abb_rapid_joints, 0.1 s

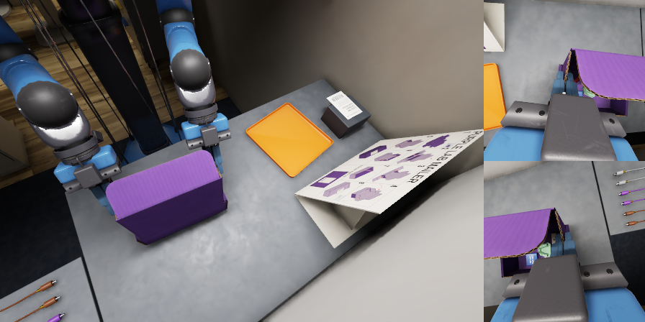R joints -16 -3 117 -11 -79 17, 527 -132 189, 60 -3 -80, -4 -100 0, 5. L joints -16 2 112 -4 -77 6, 551 95 188, 59 -10 -80, -17 -99 -1, 6. Torso joints 829. Base. Camera 764 -6 678, -36 30 -88, 52 85 8
T_ROB_R: MoveAbsJ [-15.9,-2.6,116.6,-11.2,-78.6,16.7], vmax, fine, tool0;
T_ROB_R: g_MoveTo 5.5;
T_ROB_L: MoveAbsJ [-16.2,1.6,111.6,-4.3,-76.5,5.9], vmax, fine, tool0;
T_ROB_L: g_MoveTo 6.4;
Set_torso [829.0];
Set_base [0.0,0.0,0.0];

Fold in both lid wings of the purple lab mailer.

T_ROB_R: MoveAbsJ [-19.7,-3.0,115.5,-17.4,-77.7,27.2], vmax, fine, tool0;
T_ROB_R: g_MoveTo 7.3;
T_ROB_L: MoveAbsJ [-20.0,0.7,111.5,-10.7,-75.2,16.7], vmax, fine, tool0;
T_ROB_L: g_MoveTo 4.2;
